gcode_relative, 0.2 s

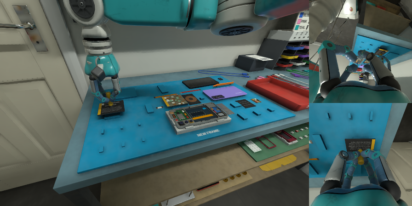R 487 -57 69, 2 3 -100, 83 56 3, 7, tips 0 -10 122, 10 0 122, 0 11 123, -10 0 122. L 357 123 159, -7 -41 -91, 63 69 -36, 6, tips 0 0 123, 19 0 91, 0 -19 91, -19 0 91. Base. Head -27 35. Camera 155 -40 260, 73 -37 -57, -45 -89 0

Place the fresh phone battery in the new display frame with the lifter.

T1 G91 G1 X-5.6 Y-7.9 Z3.9 A0.0 B0.0 C0.0 S0.0
